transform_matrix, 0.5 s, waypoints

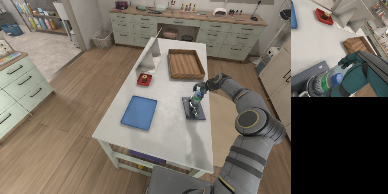R 657 10 951, -3 -2 -100, 85 53 -4, 65, tips 13 1 105, 18 78 105, 4 78 105. Base. Head 16 48. Camera 16 180 1554, 64 18 -74, 27 -96 0
matrix: -0.531 0.847 -0.027 0.657 0.847 0.530 -0.025 0.010 -0.007 -0.036 -0.999 0.951; gripper: 0.065; thumb: 0.013 0.001 0.105; index: 0.018 0.078 0.105; middle: 0.004 0.078 0.105
base: 0.000 0.000 0.000
head: 0.278 0.837

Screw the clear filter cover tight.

matrix: -0.855 0.519 0.000 0.657 0.519 0.855 -0.001 0.003 -0.001 -0.001 -1.000 0.955; gripper: 0.060; thumb: 0.013 0.002 0.105; index: 0.018 0.075 0.104; middle: 0.004 0.075 0.105
